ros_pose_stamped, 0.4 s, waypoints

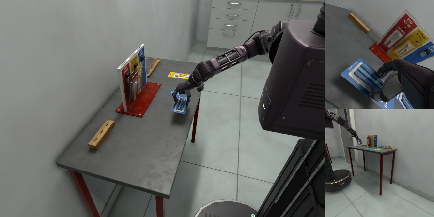R 398 -325 855, 0 0 -100, 100 -2 0, 37, tips 13 13 104, 20 63 105, 6 63 105, -8 34 48, -18 34 44. Base. Camera 235 477 1459, 24 -74 -62, -95 -30 -1
pose: {position: {x: 0.3977, y: -0.3246, z: 0.8546}, orientation: {x: 0.714, y: 0.700, z: 0.001, w: 0.001}}
gripper: {position: 0.0371}
thumb: {thumb_x: 0.0129, thumb_y: 0.0134, thumb_z: 0.1043}
index: {index_x: 0.0204, index_y: 0.0631, index_z: 0.1052}
middle: {middle_x: 0.0057, middle_y: 0.0631, middle_z: 0.1053}
ring: {ring_x: -0.0081, ring_y: 0.0341, ring_z: 0.0479}
little: {little_x: -0.0180, little_y: 0.0339, little_z: 0.0438}
base: {forward: 0.0000, left: 0.0000, turn_left: 0.000}

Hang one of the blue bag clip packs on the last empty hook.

pose: {position: {x: 0.3977, y: -0.3245, z: 0.8586}, orientation: {x: 0.714, y: 0.701, z: 0.002, w: 0.000}}
gripper: {position: 0.0221}
thumb: {thumb_x: 0.0138, thumb_y: 0.0251, thumb_z: 0.1026}
index: {index_x: 0.0199, index_y: 0.0578, index_z: 0.1043}
middle: {middle_x: 0.0047, middle_y: 0.0561, middle_z: 0.1033}
ring: {ring_x: -0.0086, ring_y: 0.0355, ring_z: 0.0470}
little: {little_x: -0.0180, little_y: 0.0349, little_z: 0.0428}
base: {forward: 0.0000, left: -0.0003, turn_left: 0.000}
